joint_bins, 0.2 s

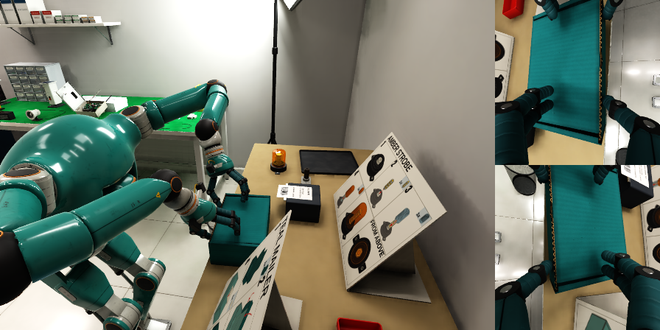R joints 117 78 -81 129 79 -54 76, 498 -92 92, 37 40 -84, 91 4 42, 71, tips 0 -45 146, 12 43 147, -12 43 147. L joints 121 70 -84 129 -106 58 -88, 488 54 92, 39 -36 -84, -91 -4 -41, 71, tips 0 45 146, 12 -42 146, -12 -43 146. Torso joints 361. Base. Camera 691 -655 615, -18 86 -48, 98 19 -2

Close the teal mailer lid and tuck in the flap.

127 126 128 120 132 129 120 143 128 128 128 128 128 128 128 128 128 127 125 128 119 130 127 122 142 128 128 128 128 128 128 128 128 128 128 128 128 128
